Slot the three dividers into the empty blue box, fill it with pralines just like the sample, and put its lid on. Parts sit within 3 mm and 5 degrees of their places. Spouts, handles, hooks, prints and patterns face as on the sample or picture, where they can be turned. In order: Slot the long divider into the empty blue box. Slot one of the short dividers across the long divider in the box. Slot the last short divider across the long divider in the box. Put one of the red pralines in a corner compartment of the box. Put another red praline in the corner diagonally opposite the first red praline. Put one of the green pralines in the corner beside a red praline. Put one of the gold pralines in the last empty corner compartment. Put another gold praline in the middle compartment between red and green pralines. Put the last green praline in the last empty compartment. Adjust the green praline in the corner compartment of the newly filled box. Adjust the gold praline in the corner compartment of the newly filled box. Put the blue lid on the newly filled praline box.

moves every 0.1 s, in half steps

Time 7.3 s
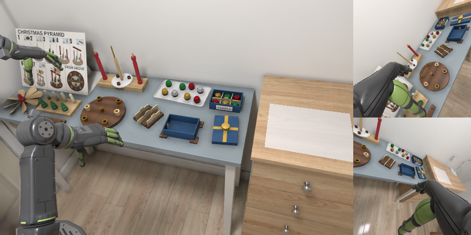C546 R425656371500600499574500568096t515488623i521606624m504606625r487607622l472604602e406649290 L362638452501600500427500432096t515512623i521394624m504394625r487393622l472396602e279626454

R497498500 L497498500
B501498500
B505494500
B511488500
B517482501
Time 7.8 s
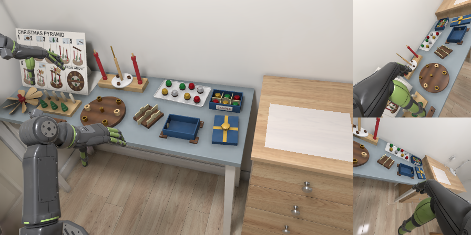C546 R429655371501600499573500568096t515488623i521606624m504606625r487607622l472604602e410649290 L366637452501600500427501432096t515512623i521394624m504394625r487393622l472396602e282626454

B522477501
B526472501
B530466501
B534462502
B538459502
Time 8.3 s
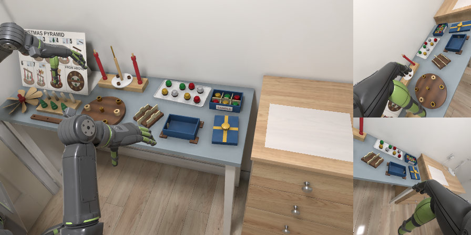C546 R450656370500600499573500568096t515488623i521606624m504606625r487607622l472604602e432649289 L386638451501600500427500431096t515512623i521394624m504394625r487393622l472396602e303626452

B542455501
B544452501
B546450502
B548448502
B548448502
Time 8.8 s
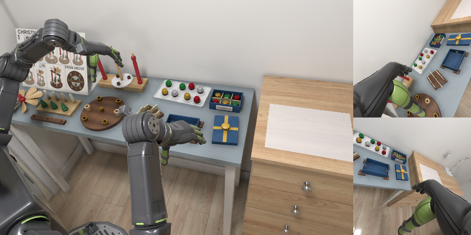C546 R490656368500600499573500569096t515488623i521606624m504606625r487607622l472604602e468649287 L426638448501600500428500431096t515512623i521394624m504394625r487393622l472396602e339626449

B548448502
B547448502
B546449502
B545451502
B543453502
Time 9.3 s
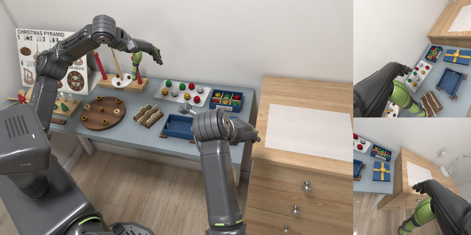C546 R527656366500600499572500569096t515488623i521606624m504606625r487607622l472604602e506649285 L462638446501600500428500430096t515512623i521394624m504394625r487393622l472396602e375626446

B540457502
B536461501
B532465501
B528469501
B524474501
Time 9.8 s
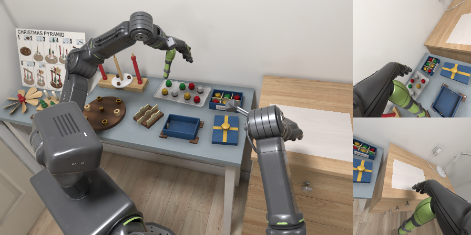C546 R551656365500600499572500570096t515488623i521606624m504606625r487607622l472604602e534648284 L486638445500600500428500430096t515512623i521394624m504394625r487393622l472396602e402626445

B519479501
B513485501
B508491500
hold
hold
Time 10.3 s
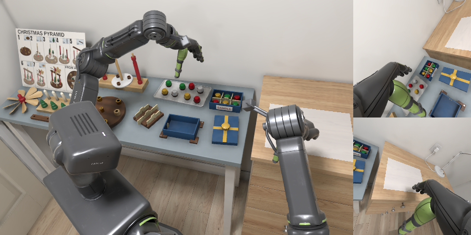C546 R561656365500600499572500570096t515488623i521606624m504606625r487607622l472604602e544648283 L496638444500600500429500430096t515512623i521394624m504394625r487393622l472396602e412626444

hold
hold
hold
R500498500 L500498500
Lr500503501
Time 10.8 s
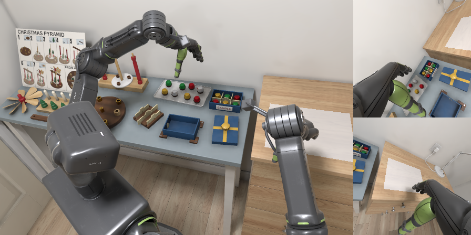C546 R561656365500600499572500570096t515488623i521606624m504606625r487607622l472604602e544649284 L496638444500600500429500430096t515512623i521394624m504394625r487393622l472396602e412626444

R494496500 Li501500500m501500500r500525500l501510505
Li502500500m502500500r501555484l504540505
Li502500500r502559458l507562483
Lr502538446l506552457
Lr501513462l503525456
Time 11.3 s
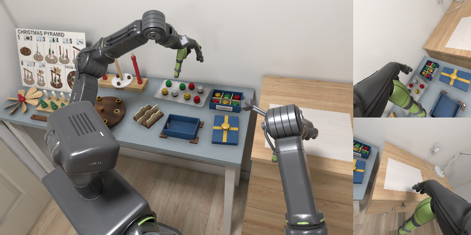C546 R560656365500600499572500570096t515488623i521606624m504606625r487607622l472604602e544649284 L495637444501600500429500430096t515512623i523394624m506394625r489460575l479462577e412626444

Lr501501484l500502475
Lr501500496l500499491
L494500500500498500500t500494501i501509501m500507500l501499496
L490506502500494500500t500488501i501515501m500512500r500500499l501500497
L483514503501486499500t500487501i500514501m500512500
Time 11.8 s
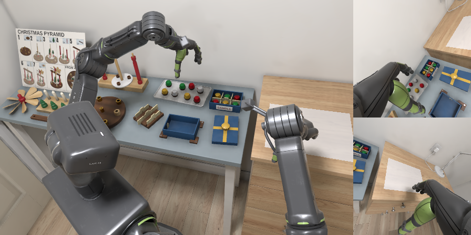C546 R560656365500600499572500570096t515488623i521606624m504606625r487607622l472604602e544649284 L495638444500600500430500429089t515506624i524404626m506400625r490460566l479461560e412626444

L472526506501476499500t500487500i500511500m500512500
L463536509501470499500t500488500i500511500m500512500
L459542511500466500500t500487500i500511500m500512500
L458544509500462500500t500487500i500511500m500512500e477504506
L458544509501462501500t500489500i500512500m500512500e473490499
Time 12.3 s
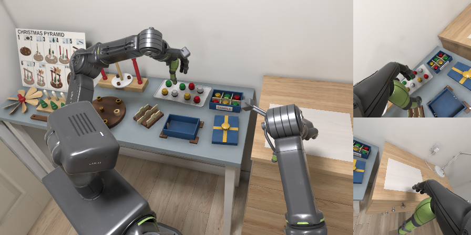C546 R560656365500600499572500570096t515488623i521606624m504606625r487607622l472604602e544649284 L485650447501600501456501410047t515484624i524423626m506421625r490460566l479461560e405628447

L458542509503462500500t500490500i500513500m500512500e469480492
L458542509501462499500t500491500i500513500m500512500e473482491
L458542509500462500500t500491500i500506500m500511500e479484491
L456542511501462501500t500491500i500505500m500505500e481478488
L458542509501462501500t500496500m500504500e484476485
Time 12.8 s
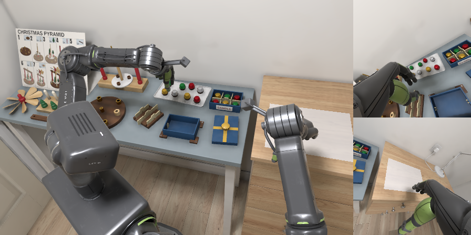C546 R560656365500600499572500570096t515488623i521606624m504606625r487607622l472604602e544648284 L474662450501600503490503401019t515471625i524437626m506436625r490460566l479461560e398623445

L458544509501462501500t500496500e488482486
L458544509501462501500t500495499i499504499m500504499r500500499e493484487
L458542509503462500500t500498500i500500499m501501500r499500500e496492493
L458542509503462500500i500499500r499500500e499502501
L458542509501462501500m500499500r500500501
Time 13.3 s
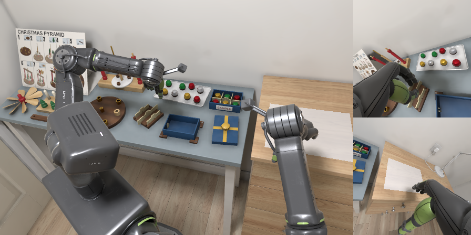C546 R560656365500600499572500570096t515488623i521606624m504606625r487607622l472604602e544649284 L465673452500600504522504403014t515468624i524439625m507439625r490460566l479461560e396621442

L458542509501462501500
L458544509501462501500
L459542511500462500500
L459542508500462500500
L459542508501462501500
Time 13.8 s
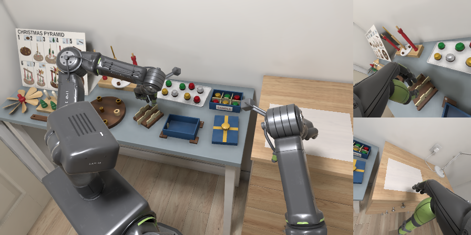C546 R560656365500600499572500570096t515488623i521606624m504606625r487607622l472604602e544649284 L453686456497600504558505419015t515468625i524438626m506438625r490460567l479461560e396625446

L462540508501464501500
L465536508501468501500
L472528506501476501500e499506504
L483518503499486501500e500502503
L492506500500494500500
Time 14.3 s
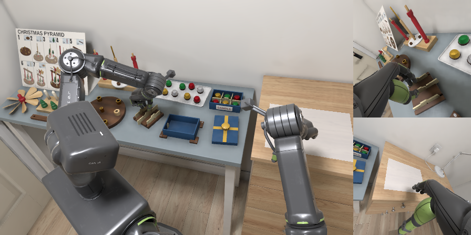C546 R560656365500600499572500570096t515488623i521606624m504606625r487607622l472604602e544648284 L446694457495600504575506434015t515468625i524438626m506438625r490460567l479461560e395628448

hold
L497496500500500500500
hold
hold
hold
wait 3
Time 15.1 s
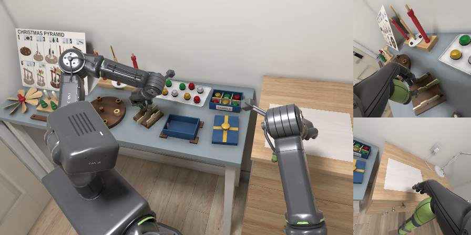C546 R560656365500600499572500570096t515488623i521606624m504606625r487607622l472604602e544648284 L446694457495600504575506434015t515468625i524438626m506438625r490460567l479461560e395628448

L499508499
L501518499
L500524500
L499524499
L499524499
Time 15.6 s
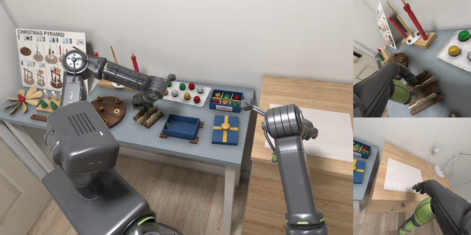C546 R560656365500600499572500570096t515488623i521606624m504606625r487607622l472604602e544648284 L446700457495600504575506434015t515468625i524438626m506438625r490460567l479461560e397630449

L497520500
L497510500
hold
L499498499
Lt500494500i500506500m500504500
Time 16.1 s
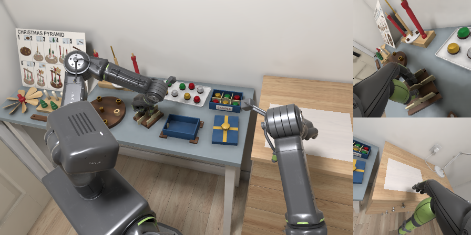C546 R560656365500600499572500570096t515488623i521606624m504606625r487607622l472604602e544648284 L446702458495600504575506434015t515468625i524438626m506438625r490460567l479461560e397631450

hold
Lt500494500i500506500m500505500
Lt500495500i500507500m500505500
Lt500495500i500506500m500505500
Lt500495500m500505500
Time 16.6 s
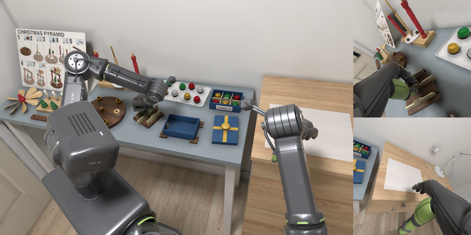C546 R560656365500600499572500570096t515488623i521606624m504606625r487607622l472604602e544648284 L446702457495600504575506434000t515461625i524446627m506446626r490460567l479461560e397631450

Lt500497499i499504499m500500499r500500499
Lt501491497i498506498m500502499l500500499
Lt501485494i498508497m500504497r500500497l500500497
Lt501483493i498510496m500506497r500500497
L499490499r500500497
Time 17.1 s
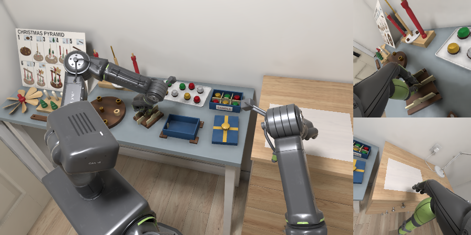C546 R560656365500600499572500570096t515488623i521606624m504606625r487607622l472604602e544648284 L446702457495600504575506434000t515460624i525448626m507446625r490460563l479461557e397631450

L499474499r500500497l501499498
L499452499503502500500r500500497l501499498
L501436499
L510442493500510500500t502484495i497508497r500500497l500500498
L524468484500524500500
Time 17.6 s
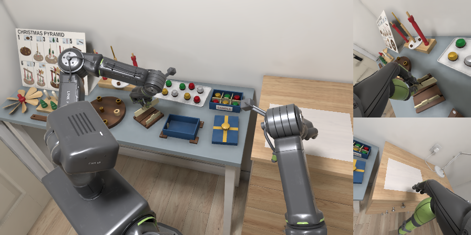C546 R560656365500600499572500570096t515488623i521606624m504606625r487607622l472604602e544648284 L448689456495600505571507430000t515460625i525448626m507446625r490460560l479460554e395627447

L535490478500532500500m499507497r500499497l500500498e518486490
L539500477500536500500e521488490
L539502474500538500500t503485494l500499498
L539504474500538500500
L538504475499538499500r499499499
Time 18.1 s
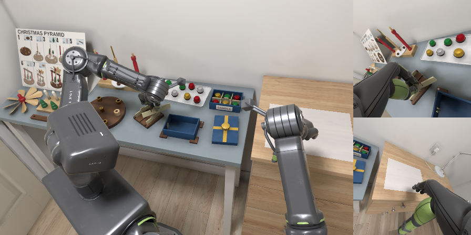C546 R560656365500600499572500570096t515488623i521606624m504606625r487607622l472604602e544649284 L459690450497600507543507410000t515460625i525448626m507446625r490459557l478459551e401625445

L538504475499538499500
L539502474500536500500
L539502474500536500500r500498499l500499499
L538502475499538499500
L538504475499538499500e510496496
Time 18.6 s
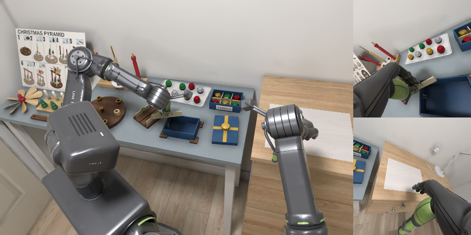C546 R560656365500600499572500570096t515488623i521606624m504606625r487607622l472604602e544649284 L470691443499600507509507401000t515460625i525448626m507446625r490457556l478458550e405625445

L538504475499538499500
L538502475500538500500
L536502477500536500500
L536502477500534497500
L529502481500528497500
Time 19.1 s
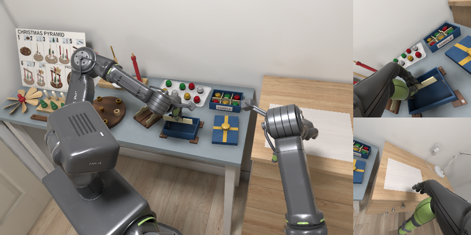C546 R560656365500600499572500570096t515488623i521606624m504606625r487607622l472604602e544649284 L481692436502600507476507403000t515460625i525448626m507446625r490457556l478458550e409625444

L520502485499520499500
L510500493499512499500
L503498497
hold
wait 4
L496498501
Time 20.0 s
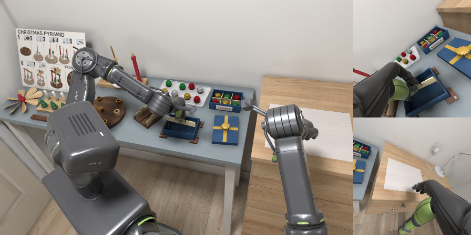C546 R560656365500600499572500570096t515488623i521606624m504606625r487607622l472604602e544649284 L483692435503600506469507405000t515460625i525448626m507446625r490457556l478458550e410626445

hold
hold
hold
L497498500501498501500t504484494m499507496
L497498500501494501500
L497498500501490501500
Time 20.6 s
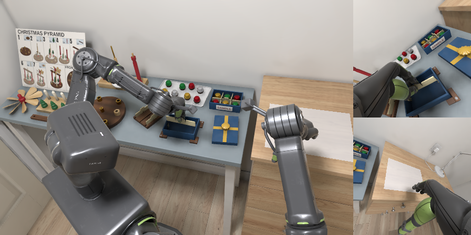C546 R560656365500600499572500570096t515488623i521606624m504606625r487607622l472604602e544649284 L483692435502600507471507405000t516460625i525448626m506446625r490457556l478458550e410626444

L499498499503488503500
L497500497503488503500
L497500500503490503500
L497502500501492501500
L497506500e508496494
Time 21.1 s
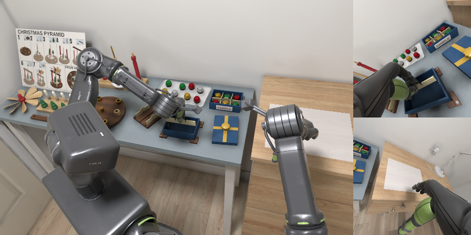C546 R560656365500600499572500570096t515488623i521606624m504606625r487607622l472604602e544649284 L483693435499600509481509402000t516460625i525448626m506446625r490457556l478458550e415625442

L497508500
L497508500
L497510500
L497510500
L494510500
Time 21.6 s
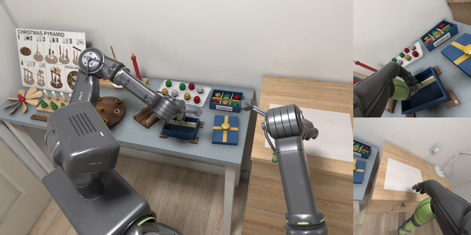C546 R560656365500600499572500570096t515488623i521606624m504606625r487607622l472604602e544649284 L483696435499600509481509402000t516460625i525448626m506446624r490457556l478458550e416625442

L497510500
L497510500
L497512500
L497498500
hold
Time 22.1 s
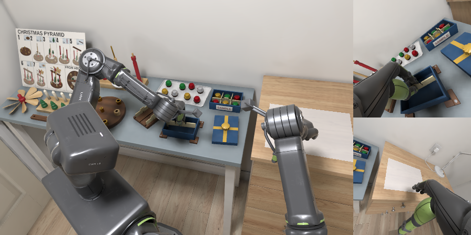C546 R560656365500600499572500570096t515488623i521606624m504606625r487607622l472604602e544649284 L483697435499600509481509402000t516460624i525448626m506446625r490457556l478458550e416626443

hold
hold
hold
hold
L497492500
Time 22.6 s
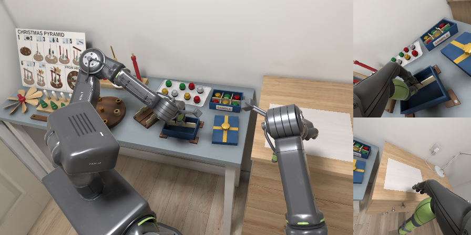C546 R560656365500600499572500570096t515488623i521606624m504606625r487607622l472604602e544649284 L483697435499600509480509402000t516460624i525448626m506446625r490457556l478458550e416626443

L497486500
hold
Li497510496
L497498500
hold
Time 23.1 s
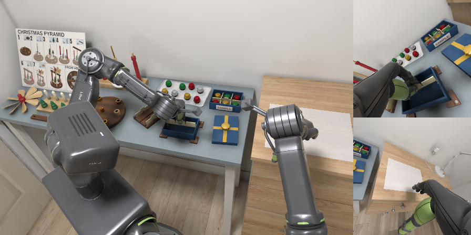C546 R560656365500600499572500570096t515488623i521606624m504606625r487607622l472604602e544649284 L483695435499600509480509402000t516460625i525448626m506446625r490457556l478458550e415626442

hold
L496498499499502501500
L496498499497504500500
L494502500497504500500
L496508501
L497512500
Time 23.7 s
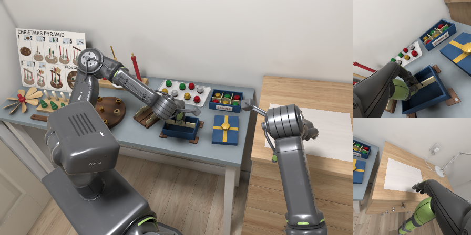C546 R560656365500600499572500570096t515488623i521606624m504606625r487607622l472604602e544649284 L483696435498600508478507403000t516460625i525448626m506446625r490457556l478458550e414626443

L497512500
L497510500
L494508500
L496510499
L496510501
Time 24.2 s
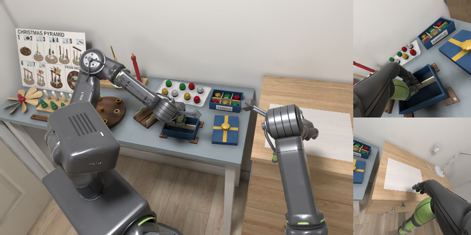C546 R560656365500600499572500570096t515488623i521606624m504606625r487607622l472604602e544649284 L483699435498600508478507403000t516460625i525448626m506446625r490457556l478458550e416628444

L496512501
L496512501
L494510500
L496508499
L497506500
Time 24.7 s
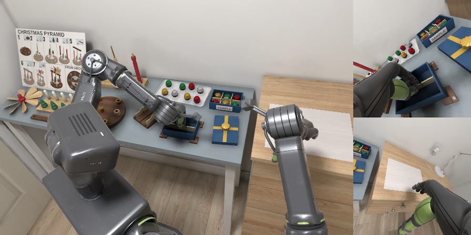C546 R560656365500600499572500570096t515488623i521606624m504606625r487607622l472604602e544648284 L483702435498600508478507403000t516460625i525448626m506446625r490457556l478458550e417629444

hold
hold
hold
L497500500t501492497i498505498m500503498
L497496500t501500500i500499500m500501500
L497482500t500502500i500498500m500498500
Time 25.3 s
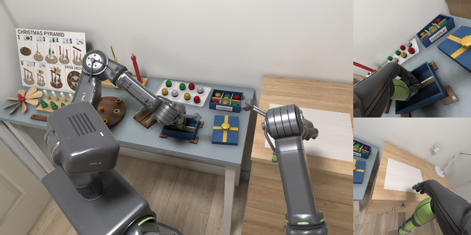C546 R560656365500600499572500570096t515488623i521606624m504606625r487607622l472604602e544649284 L483702435498600508478507403000t516461625i525447626m506445625r490457556l478458550e417629444

L496466501t500501500i500499500m500499500
L496450501500504500500t500502500i500498500m500497500e477476492
L494446503500512500500t500505500i500493500m500494500r500501501l500500501e467476494
L489464506500522500500t500506500i500490500r500502503l500502504
L483488509499530499500i499493499r500503505l501502506
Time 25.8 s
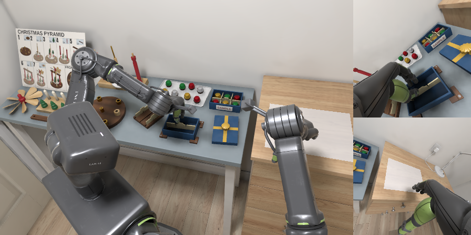C546 R560656365500600499572500570096t515488623i521606624m504606625r487607622l472604602e544649284 L481692436499600508467507406013t516467625i525439626m506439625r490458558l478459553e410625444

L482500510499536499500i499497499r500502506l501501503
L482500510499538499500i499500500l501502503
L482500510499538499500l501501503
L482500510499536499500r500500502l501501503
L482502510499536499500t499500500r500500502l500500502e441524512
